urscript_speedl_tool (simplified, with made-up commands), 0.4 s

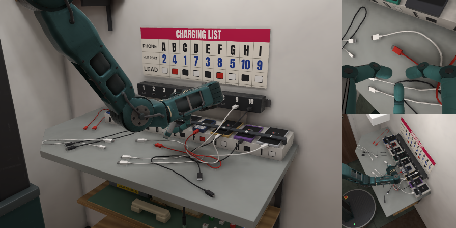R -26 415 1012, -39 87 32, 67 50 -54, 26, tips 0 -22 137, 19 11 137, -18 11 136. Base. Camera 491, -1 33 95, 100 3 0

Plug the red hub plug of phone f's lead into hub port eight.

speedl(in_tool([0.023, -0.046, 0.131, 0.00, -0.06, -0.08]), a=5)
rq_move(209)
set_thumb([0.000, 0.000, 0.000])
set_index([0.000, 0.000, 0.000])
set_middle([0.000, 0.000, 0.000])
set_base([0.000, 0.000, 0.000])
